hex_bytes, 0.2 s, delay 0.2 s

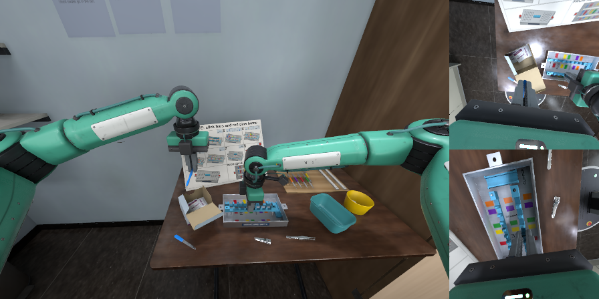R 94 460 370, 0 100 0, 2 0 -100, 9. L -103 295 388, 1 100 0, 100 -1 -4, 5. Base. Camera 1296, 0 50 86, 100 0 0

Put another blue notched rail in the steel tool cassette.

80E80180C800800800FFF800800800800800800FF3800800800
